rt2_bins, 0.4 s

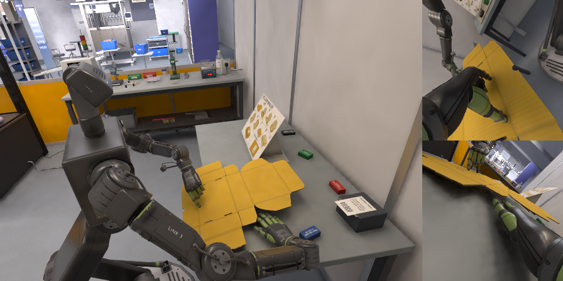R 501 -280 740, 2 38 -93, 9 92 38, 29, tips 55 104 74, 27 143 97, 4 153 102, -18 145 98, -40 122 87. L 340 46 783, 33 -11 -94, 28 96 -1, 68, tips 17 12 123, 15 -99 125, 6 -43 75, -10 -40 66, -21 -39 60. Base. Camera 95 -776 1530, 33 82 -47, 91 -42 -8

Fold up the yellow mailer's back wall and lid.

0 139 173 127 128 128 128 176 128 128 128 128 128 128 128 128 128 128 128 128 128 128 128 137 126 151 126 123 128 80 127 128 128 128 128 128 128 128 128 128 128 128 128 128 128 128 128 128
